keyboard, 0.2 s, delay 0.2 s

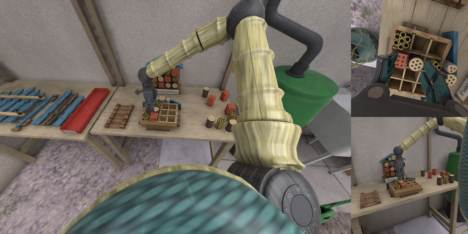R -166 575 597, 0 100 0, 11 0 99, 65. Head -26 49. Camera 736, 0 76 65, 100 0 0

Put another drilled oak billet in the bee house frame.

> d38 f1 w25 e2
